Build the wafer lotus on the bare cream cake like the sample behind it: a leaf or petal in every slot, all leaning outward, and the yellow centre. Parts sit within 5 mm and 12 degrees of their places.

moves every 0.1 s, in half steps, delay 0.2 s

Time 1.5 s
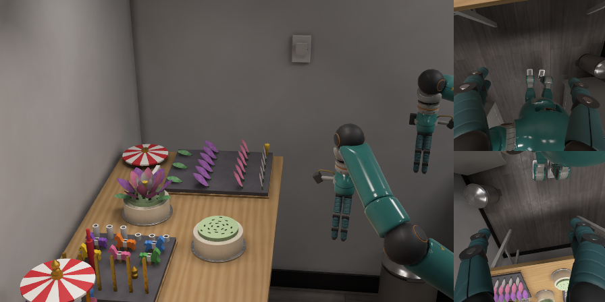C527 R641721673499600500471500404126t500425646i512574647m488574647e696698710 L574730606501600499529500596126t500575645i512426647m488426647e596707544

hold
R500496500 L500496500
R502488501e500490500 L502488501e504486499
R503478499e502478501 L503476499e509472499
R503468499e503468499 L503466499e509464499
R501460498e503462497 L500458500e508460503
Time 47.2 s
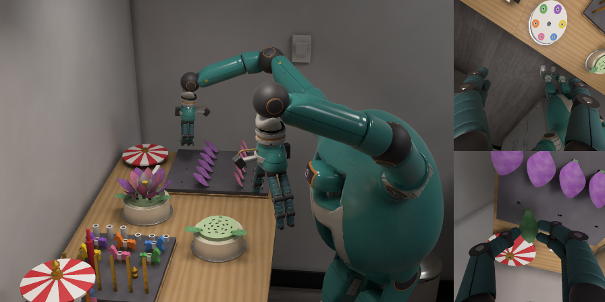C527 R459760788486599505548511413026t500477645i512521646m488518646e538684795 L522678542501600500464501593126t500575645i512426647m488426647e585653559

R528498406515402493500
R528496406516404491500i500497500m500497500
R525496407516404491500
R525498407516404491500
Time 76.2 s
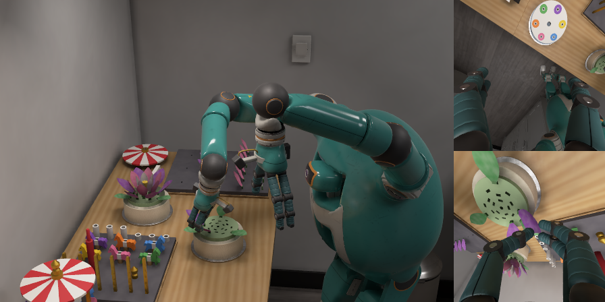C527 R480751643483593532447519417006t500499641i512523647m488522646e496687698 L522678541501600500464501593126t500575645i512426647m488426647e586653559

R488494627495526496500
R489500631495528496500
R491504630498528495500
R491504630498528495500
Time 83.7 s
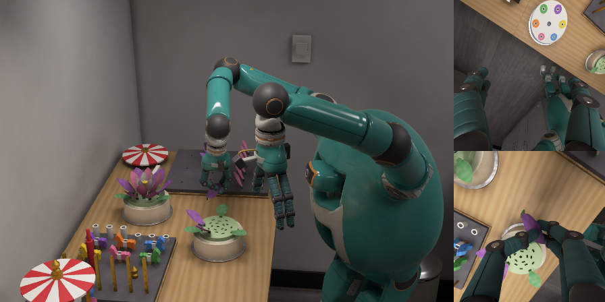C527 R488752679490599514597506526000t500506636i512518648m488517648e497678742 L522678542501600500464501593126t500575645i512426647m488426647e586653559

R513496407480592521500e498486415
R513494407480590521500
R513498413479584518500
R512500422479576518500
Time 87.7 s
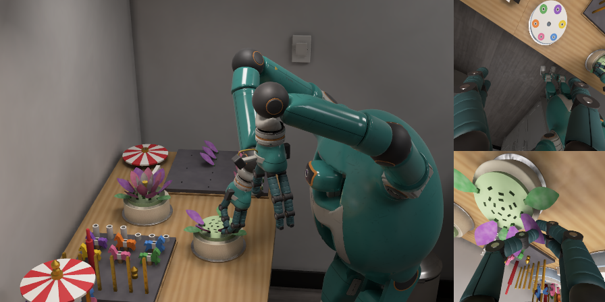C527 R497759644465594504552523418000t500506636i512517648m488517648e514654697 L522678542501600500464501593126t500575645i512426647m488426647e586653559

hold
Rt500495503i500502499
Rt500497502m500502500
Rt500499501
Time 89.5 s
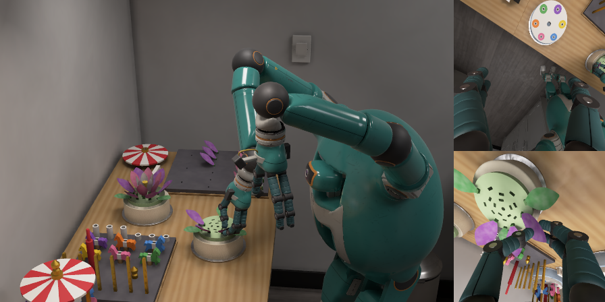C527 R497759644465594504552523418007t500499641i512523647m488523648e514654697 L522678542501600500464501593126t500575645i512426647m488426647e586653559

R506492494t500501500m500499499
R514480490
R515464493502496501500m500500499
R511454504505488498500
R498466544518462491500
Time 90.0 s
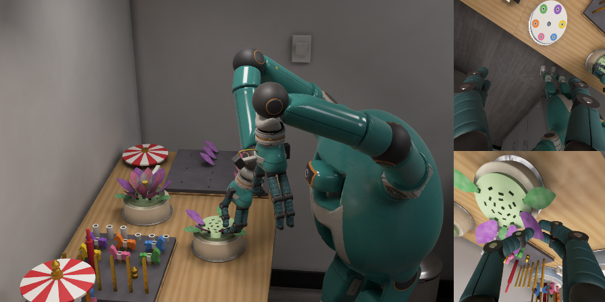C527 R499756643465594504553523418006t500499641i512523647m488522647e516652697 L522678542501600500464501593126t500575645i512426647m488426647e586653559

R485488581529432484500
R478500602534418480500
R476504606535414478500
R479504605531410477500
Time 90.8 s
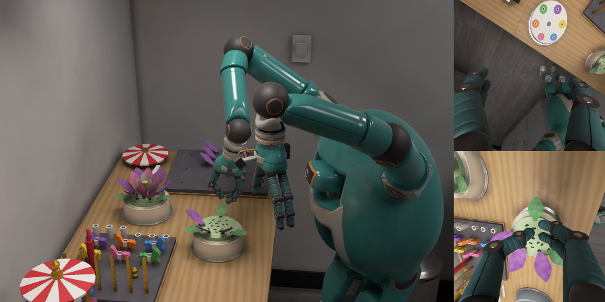C527 R493751678480597511597518515006t500500641i512523647m488523647e508657739 L522679542501600500464501593126t500575645i512426647m488426647e585653559

R480506601520412473500e510548601
R479504598515412474500e517552599
R479500598514412473500
R482504602512412470500
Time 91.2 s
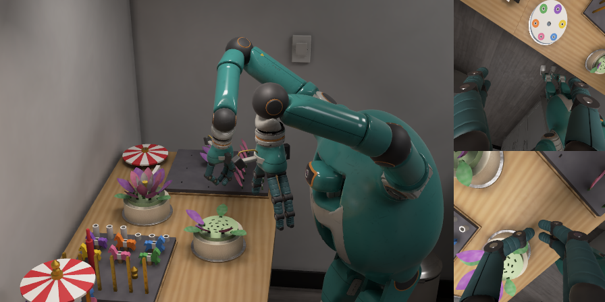C527 R488752701490598515566496575006t500500641i512523647m488523647e511667762 L521679542501600500464501593126t500575645i512426647m488426647e585654559

R481504599510412470500
R479504598506414470500
R480502597504416470500
R482502595502416469500
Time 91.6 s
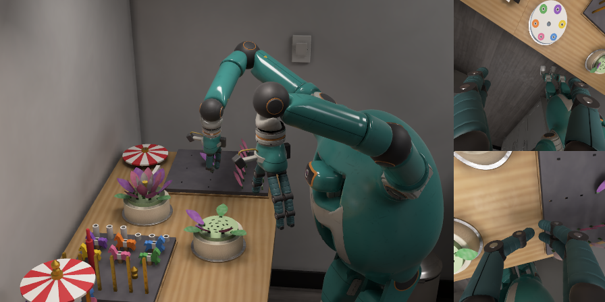C527 R483753726501598519496481598006t500500641i512523647m488523647e518675777 L522678542501600500464501593126t500575645i512426647m488426647e585654559

R480502595500416470500e531512532
R480504595498416470500
R480502595496418467500
R480504595495418465500
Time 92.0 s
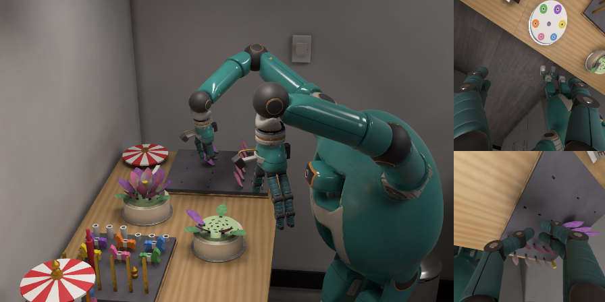C527 R479753745508597522441487580006t500500641i512523647m488523647e525679785 L522678542501600500464501593126t500575645i512426647m488426647e586653559

R480504597491416465500
R480512597489416464500
R482532589490424467500
R485550575490436473500
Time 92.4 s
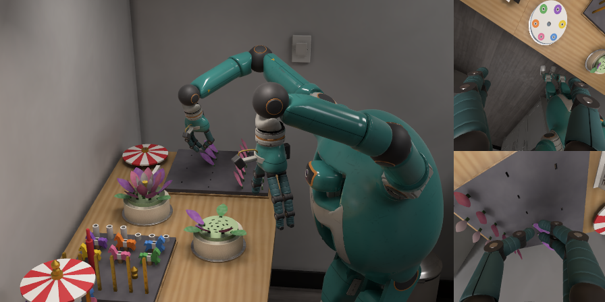C527 R475754767518595525405510529006t500500641i512523647m488523647e528682788 L522678542501600500464501593126t500575645i512426647m488426647e585653559

R489554545493462483500
R495546515498486495500
R500526500500496500500
R501508498
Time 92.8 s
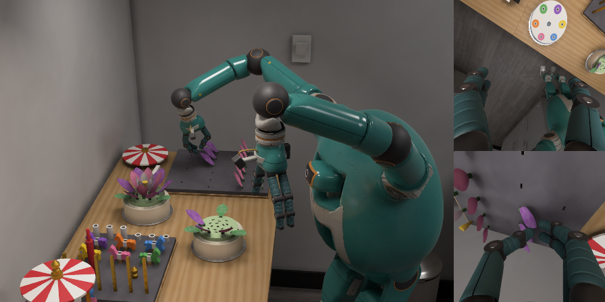C527 R472764780524593528404527492006t500500641i512523647m488523647e524684787 L522678542501600500464501593126t500575645i512426647m488426647e586653559

hold
R500500500
R502502501t500499500
R509510503
R516520508
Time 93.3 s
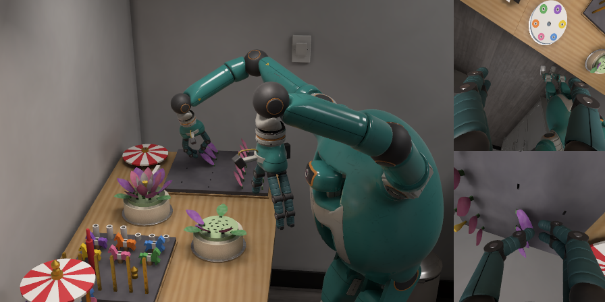C527 R472767780524593528404527491006t500500641i512523647m488523647e524684786 L522678542501600500464501593126t500575645i512426647m488426647e586653559

R520522511
R518520508
R515516505
R509510503
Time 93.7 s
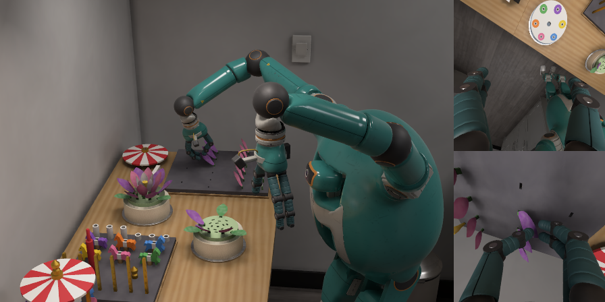C527 R476771782523593528404527491007t500499641i512523647m488523647e526685788 L522678542501600500464501593126t500575645i512426647m488426647e585653559

R505506504
R501502503
R500500500
hold
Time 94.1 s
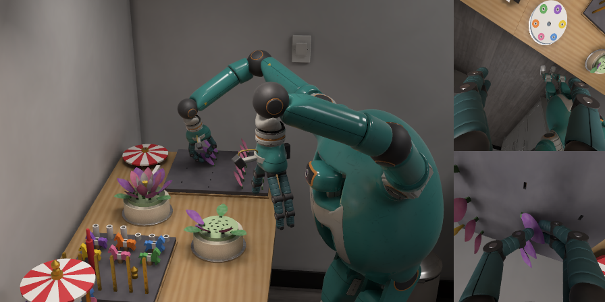C527 R478773783523593528404527491007t500499641i512523647m488523647e527685789 L522678542501600500464501593126t500575645i512426647m488426647e585653559

Rt500505497i500498501m500498501
hold
Rt500505497
Rt500504498i500497500m500498500
Ri500497500m500497500
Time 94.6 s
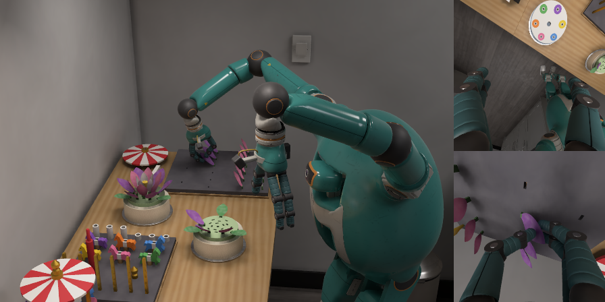C527 R478773783523593528404527491001t500503638i512521648m488521648e527685789 L522678542501600500464501593126t500575645i512426647m488426647e585653559

Rt500502499i500497500
Ri500497499m500497500
Rt500501499i500496499m500497500
Ri500496499
Rt500502498i500496499m500496499
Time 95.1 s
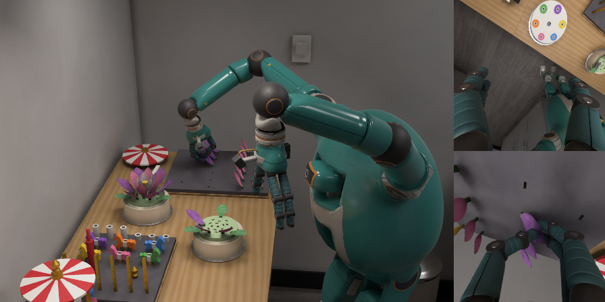C527 R478773783523593528404527491000t500505637i512518648m488518648e527685789 L522678542501600500464501593126t500575645i512426647m488426647e585653559

Rt500503498i500496499m500496499
Rt500504497m500496499
hold
R500498500i500496499m500496499
R500492500
R500484500
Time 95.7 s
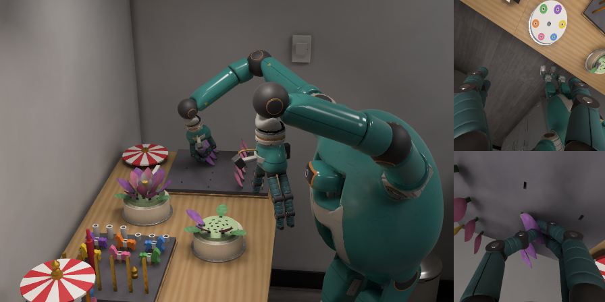C527 R478773783523593528404527491000t500506637i512517647m488517648e527685789 L522678542501600500464501593126t500575645i512426647m488426647e585653559

R500480500
R500476500
R500462500
R501446492501504503500
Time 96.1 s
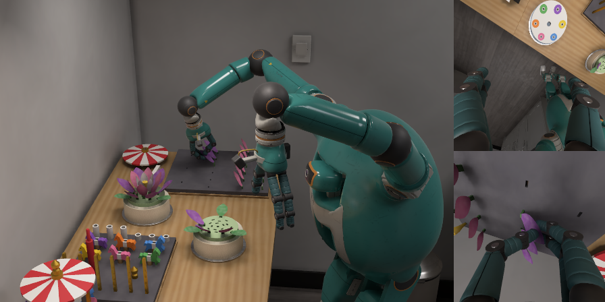C527 R478769783523593528404527491000t500506637i512517647m488517648e529685790 L522678542501600500464501593126t500575645i512426647m488426647e586653559

R510442459502526511500
R518450422505552523500
R524466398505568527500
R526482386505578529500
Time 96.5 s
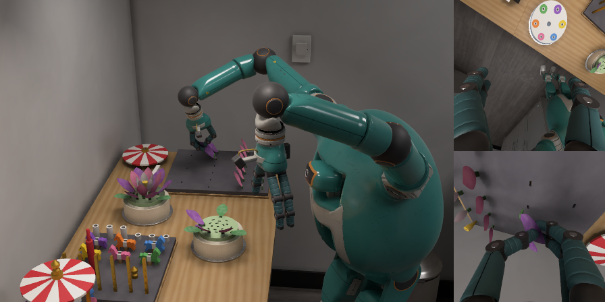C527 R479758777521594526402520505000t500506637i512517647m488517648e533684792 L522678542501600500464501593126t500575645i512426647m488426647e585653559

R526492380502584530500
R526494380500584530500
R528494383497584527500e476484477
R528494383496586524500e468478470
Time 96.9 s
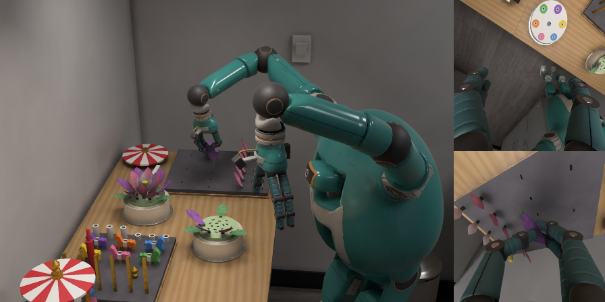C527 R485754751513597518420499559000t500506637i512517647m488517648e530682790 L522678542501600500464501593126t500575645i512426647m488426647e585653559

R527492384495584521500e464478464
R526494388493584521500e459480459
R524494388492584518500e459474454
R523492390488582517500e458470443
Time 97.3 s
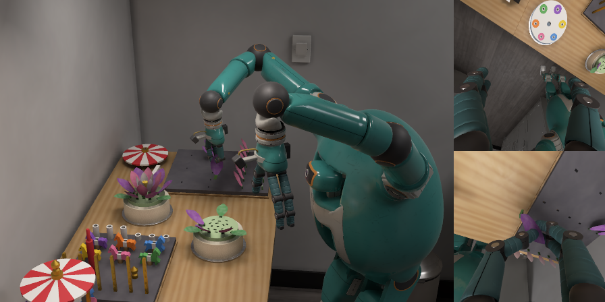C527 R491752725504599510471492595000t500506637i512516647m488517648e522677782 L522679542501600500464501593126t500575645i512426647m488426647e585654559

R526494388487582514500e456472436
R526494388485582514500e457472428
R524496386483584511500e458470418
R525492384482586511500e463466409
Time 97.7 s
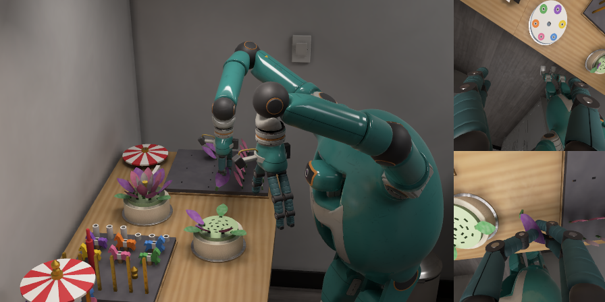C527 R497751697495600500540502591000t500506637i512516647m488517648e512671767 L522679542501600500464501593126t500575645i512426647m488426647e585653559

R526492382478588509500e471464399
R525494384477586507500
R523494390475582504500
R522498398476576502500
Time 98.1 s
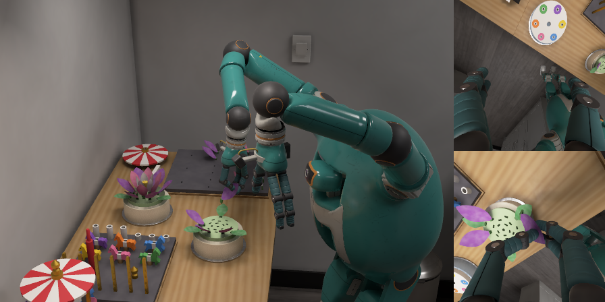C527 R502750674487599492583515554000t500506637i512516647m488517648e505663744 L522679542501600500464501593126t500575645i512426647m488426647e585654559

R517514426480554502500
R510526459487530500500
R503522484494514500500e498502476
R499510497
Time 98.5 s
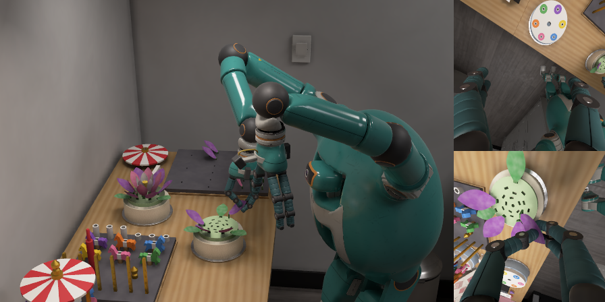C527 R507751654481597485598520508000t500506637i512516647m488517648e503662727 L522678541501600500464501593126t500575645i512426647m488426647e585653559

hold
hold
R502504507498502499500
R502508511497504497500
